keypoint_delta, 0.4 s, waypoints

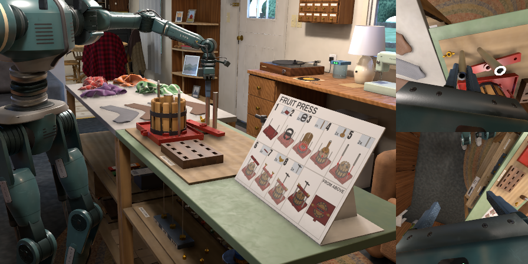R -346 -1 1143, 0 100 0, 44 0 90, 110. L 48 369 1897, 0 100 0, 6 0 -100, 18. Base. Camera 519, 0 28 96, 100 -1 0

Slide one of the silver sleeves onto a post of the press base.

L493399482497501519505501483 B500500500
